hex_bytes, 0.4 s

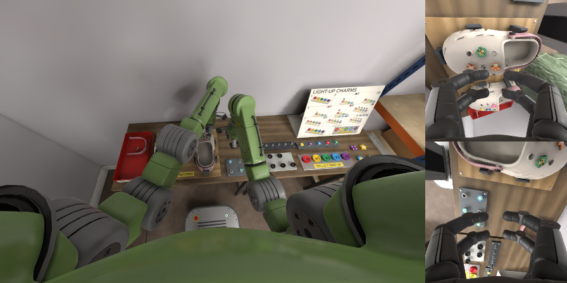R 105 625 361, 1 100 0, -25 0 97, 22, tips 18 -19 131, 18 19 131, -18 19 131, -18 -19 131. L -47 627 405, -26 91 -32, 8 -31 -95, 22, tips 18 19 131, 18 -19 131, -18 -19 131, -18 19 130. Base. Head -5 60. Camera 776, 0 87 50, 100 0 0

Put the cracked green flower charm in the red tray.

7E47FC804800800800D2C80080080080080080080080080080080080081B8007F8800800800D2D8008008008008008008008008008008008008007FC7FF800800
